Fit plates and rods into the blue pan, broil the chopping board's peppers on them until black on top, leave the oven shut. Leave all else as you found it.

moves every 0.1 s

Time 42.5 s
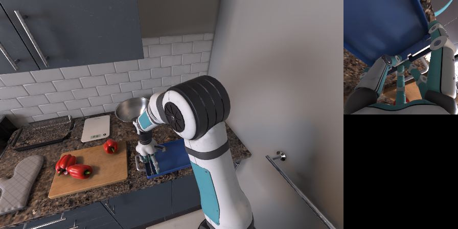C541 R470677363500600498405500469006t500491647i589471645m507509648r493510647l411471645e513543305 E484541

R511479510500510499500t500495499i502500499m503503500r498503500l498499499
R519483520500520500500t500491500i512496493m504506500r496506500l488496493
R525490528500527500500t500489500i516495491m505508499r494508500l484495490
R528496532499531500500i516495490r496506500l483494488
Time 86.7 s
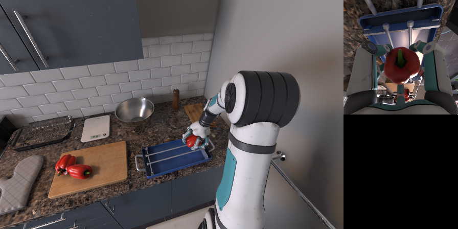C541 R530667383472596498434480428068t500457647i541487646m524532646r474535647l462487646e541541307 E484541

R501504499501500500500
R501504499
R501504499
R501504499
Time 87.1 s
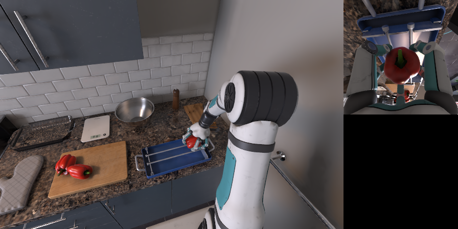C541 R530670383472596499434480428068t500457647i541487646m524532646r474535647l462487646e541541308 E484541

R501504499
R500504499
R500504499
R501504499
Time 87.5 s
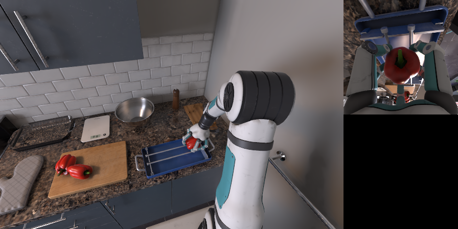C541 R530672383472596499434480428068t500457647i541487646m524532646r474535647l462487646e541542309 E484541

R501504499
R501503499
R500498499
hold
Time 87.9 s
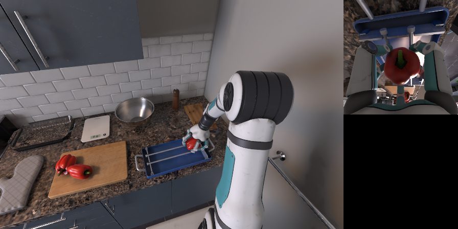C541 R530673383472596499434480428068t500457647i541487646m524532646r474535647l462488646e541542310 E484541

hold
R501499499
hold
Ri487500497r509488496l511503497
Rt500506498i492500498m495495498r505493497l507502498
Rt500501500i499500500m499499500r501499500l501500500
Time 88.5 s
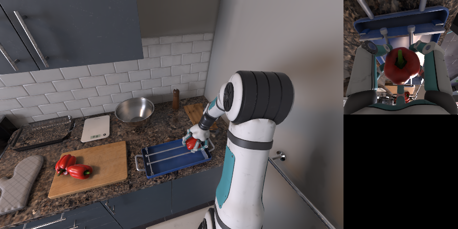C541 R530673382472596499434480428068t500456647i541487646m524532646r474535647l462487646e541542309 E484541

R501498499t500499500i501500500m500501500r499500500l499500500
R501497499r500501500
R502494499m500501500r500501500l499500500
R504485499t500499500i501500500m500501500r500501500
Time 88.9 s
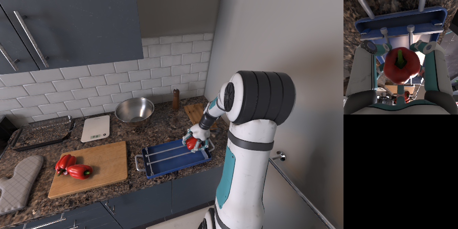C541 R531671382472596499434480428072t500455647i543487647m525534647r473537647l460487646e541542309 E484541

R508473499t500496500i504498500m502503500r498503500l496499500
R511459499t500492500i508497500m506509500r495506500l490497500
R504454497500500499500t500490499i510496499m507510500r494508499l489497500
R483460491500501497500t500494500i508497499m505507500l492498500
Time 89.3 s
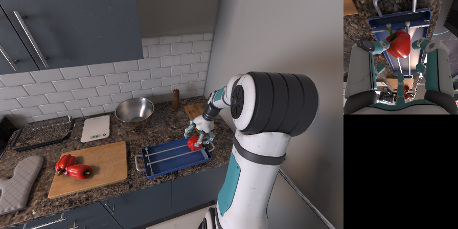C541 R532654382473596500433481428090t500446646i551484646m530542647r469543647l451484647e540538299 E484541

R460474484500502496500t500499500i502499500m502503500r499502500l497499500
R446488481500502495500i499500500
R441498480500502494500
R440501480500502495500r501499500
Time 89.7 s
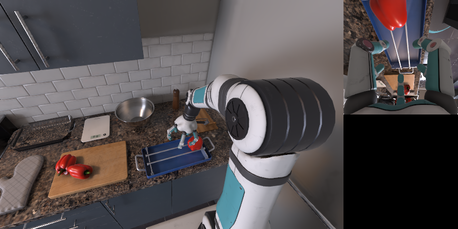C541 R510650374482598501430488430091t500446647i552483646m531543647r468544647l449483647e535535289 E484541

R440501480500502496500i499500500
R440501480501502496500
R441502480501502497500
R441501480502502498500
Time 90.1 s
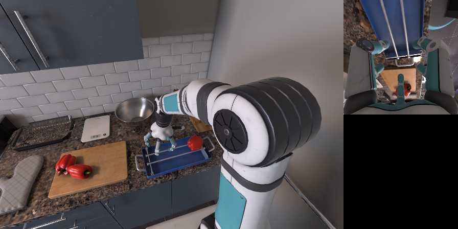C541 R484651366489599503427493432091t500446647i551483646m531543647r468544647l449483647e530534287 E484541

R441501480503503498500
R441501480504503499500
R441501480505503500500
R441501480505503500500
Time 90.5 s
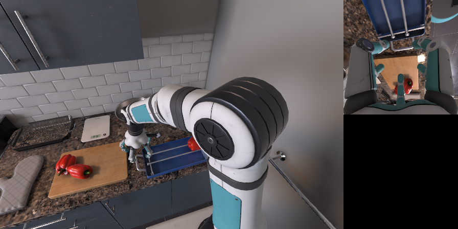C541 R457652357492599510424500435091t500446647i551483646m531543647r468544647l449483647e523535287 E484541

R442501480504503501500
R442501480504503502500
R442501480505503503500
R441501480505503504500
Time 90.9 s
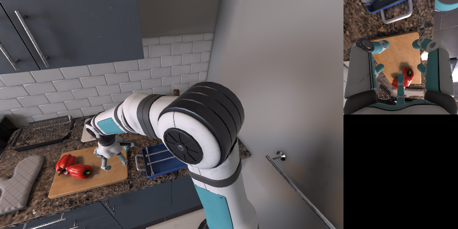C541 R431652349490598517421503439091t500446647i551483646m531543647r468544647l449483647e512538289 E484541

R442501480505502505500
R442501480505502505500
R444500480504503505500
R447500482504503506500
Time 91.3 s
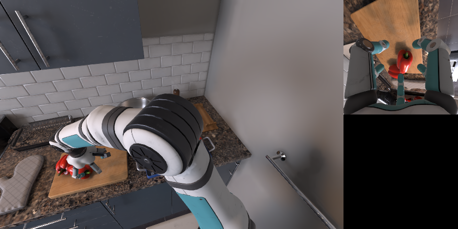C541 R406653341485596524418502443091t500446647i551483646m531543647r468544647l449483647e499544289 E484541

R455500484504502505500
R468500488503501504500
R481500493
R493499497
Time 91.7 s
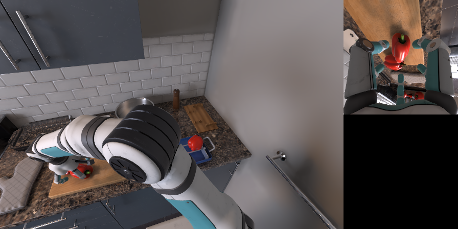C541 R393654337482594528417500444091t500446647i551483646m531543647r468544647l449483647e491548288 E484541

hold
hold
hold
hold
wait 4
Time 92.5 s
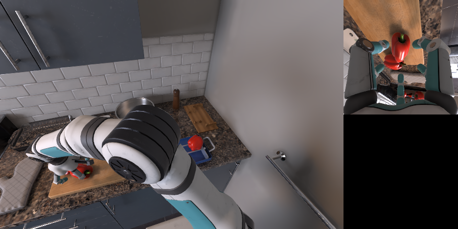C541 R393654336481594528417500444091t500446647i551483646m531543647r468544647l449483647e491548288 E484541

R500508502t500497500i502499500m502502500r498502500l497499500
R498519505t500494500i505498500m504505500r497505500l494498500
R496526508501500501500
R496527508i504499500r498503500
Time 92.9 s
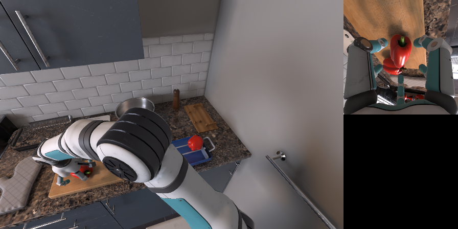C541 R391662339481594528417500444101t500441647i555482646m535547647r466547647l444482647e487551290 E484541

R496527508
R496526508
R497524507
R498520505
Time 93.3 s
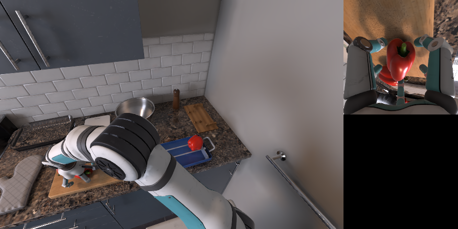C541 R389674342481594528417500444102t500441647i556482646m535548647r466548647l444482647e481557293 E484541

R499511502
Rr499500500
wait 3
Rt500502500i498501500m499499500r501499500l502501500
Rt500505500i495502500m497496500r503496500l505502500
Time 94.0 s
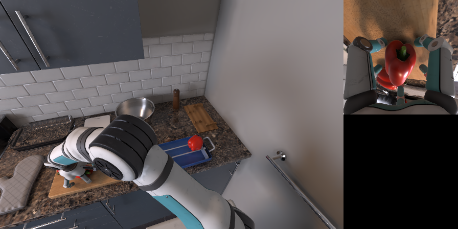C541 R389676343481594529417500444102t500441647i556482646m535548647r465548647l444482647e480559294 E484541

Rt500509500i492503500m495493500r505493500l508503500
Rt500511500i490503500m493491500r507491500l510503500
Rt500503500i489504500m493490500r507490500l511503500
Rt500497500i501500500m493490500r500501500l511504500
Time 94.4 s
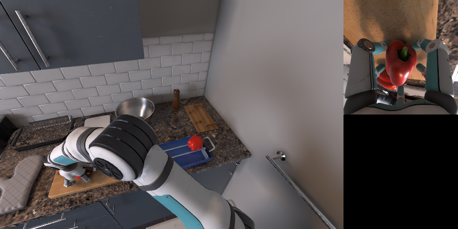C541 R389676343481594529417500444086t500449647i549485647m529539647r469543647l453485647e480559294 E484541

Ri501499500m493490500l511504500
Rm493490500r500501499l512504500
Rt500501500i499500500l501500500
Rt500505499i494502499m498498498r503495499l504501498
